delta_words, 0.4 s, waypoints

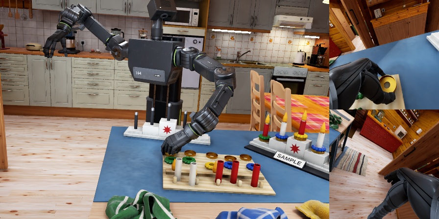R -482 144 1354, 0 100 0, -42 0 -91, 81, tips 13 -10 103, 18 89 104, 3 90 105, -11 90 102, -24 88 86. L 53 459 1051, -15 91 38, 93 0 38, 28, tips 13 -11 104, 12 -66 105, 5 -36 59, -8 -34 53, -18 -33 48. Base. Camera 480, 2 26 96, 100 -7 0

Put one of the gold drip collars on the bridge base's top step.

R right 1 up 1 tipaway 0 L left 1 up 55 away 46 tipaway 0 close 15t500491499i501510499m500500496r500500498l501500497 B500500500
